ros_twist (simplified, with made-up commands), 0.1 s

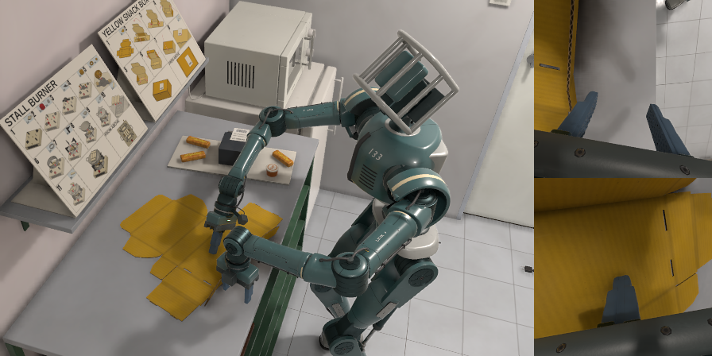R 579 37 16, 31 45 -83, 60 59 54, 0. L 531 248 64, 0 0 -100, -71 70 0, 65. Base. Camera 666 1218 1308, -16 -75 -64, -99 16 5

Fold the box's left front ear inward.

right_twist: {linear: {x: 0.000, y: 0.000, z: 0.000}, angular: {x: 0.00, y: 0.00, z: 0.00}}
right_gripper: {position: 0.000}
left_twist: {linear: {x: 0.000, y: 0.000, z: 0.000}, angular: {x: 0.00, y: 0.00, z: 0.00}}
left_gripper: {position: 0.065}
cmd_vel: {linear: {x: 0.000, y: 0.000}, angular: {z: 0.00}}
